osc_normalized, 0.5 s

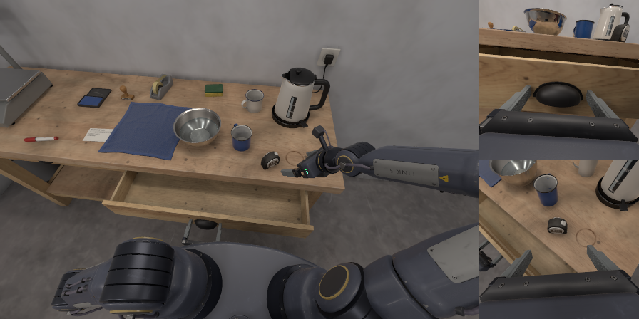R 443 -137 301, 43 41 -81, 69 -72 0, 110. L 275 177 47, 100 0 -8, 0 -100 0, 110. Camera 41 9 882, 56 7 -83, 12 -99 0

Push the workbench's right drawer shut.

[0.002, -0.002, -0.002, 0.000, 0.000, 0.000, -1.00, 0.737, 0.009, -0.005, 0.000, 0.000, 0.000, -1.00]
